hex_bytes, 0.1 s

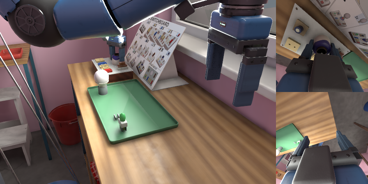R 156 177 361, 0 100 0, 17 0 -99, 94. L -114 384 1112, 0 100 1, 76 1 -65, 56. Base. Camera 457, -1 46 89, 100 2 0

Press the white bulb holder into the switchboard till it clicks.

8008008008008008000007F980081D800800800821800800800
